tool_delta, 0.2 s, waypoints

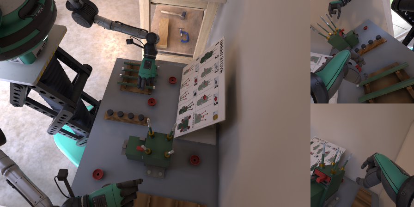R -53 653 89, 66 64 39, 69 -72 3, 20, tips 15 23 124, 15 71 125, 7 43 74, -10 40 66, -21 39 60. L -52 802 566, -14 99 -10, 12 11 99, 28, tips 15 -25 124, 23 -68 126, 6 -68 125, -10 -40 66, -22 -39 60. Base. Camera 883, 2 87 49, 100 -2 0

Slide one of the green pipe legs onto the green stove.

R500500500500500500501t500500500i500500500m500500500r500500500l500500500 L518527519500500504499t500500500i500500500m500500500r500500500l500500500 B500500500
